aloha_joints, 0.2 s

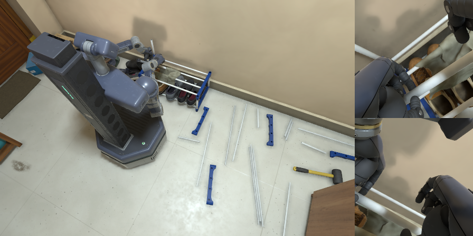R joints -29 18 -8 99 -27 -65 38, 529 22 371, 35 12 -93, 94 0 35, 32, tips 16 12 117, 17 73 108, 6 44 74, -10 40 66, -21 39 60. L joints 36 63 -81 81 54 -75 42, 536 124 321, -31 -10 -94, -95 8 30, 3, tips 18 -34 106, 18 -57 108, 7 -45 62, -11 -43 56, -22 -41 51. Torso joints 42. Base. Camera -406 -697 1586, 40 26 -88, 46 -89 -5
[0.631, 1.095, -1.421, 1.420, 0.949, -1.301, 0.725, 0.03, 0.018, -0.034, 0.106, 0.018, -0.057, 0.108, 0.007, -0.045, 0.062, -0.011, -0.043, 0.056, -0.022, -0.041, 0.051, -0.512, 0.308, -0.131, 1.728, -0.464, -1.142, 0.667, 0.33, 0.016, 0.012, 0.117, 0.017, 0.073, 0.108, 0.006, 0.044, 0.074, -0.010, 0.040, 0.066, -0.021, 0.039, 0.060, 0.042, 0.000, 0.000, 0.000]

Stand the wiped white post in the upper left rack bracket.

[0.518, 1.136, -1.373, 1.336, 1.050, -1.385, 0.726, 0.00, 0.019, -0.052, 0.095, 0.023, -0.037, 0.093, 0.007, -0.044, 0.063, -0.011, -0.043, 0.056, -0.021, -0.041, 0.052, -0.557, 0.284, -0.172, 1.745, -0.620, -1.166, 0.716, 0.24, 0.017, 0.021, 0.107, 0.017, 0.070, 0.108, 0.006, 0.044, 0.074, -0.010, 0.040, 0.066, -0.021, 0.039, 0.061, 0.041, 0.000, 0.000, 0.000]
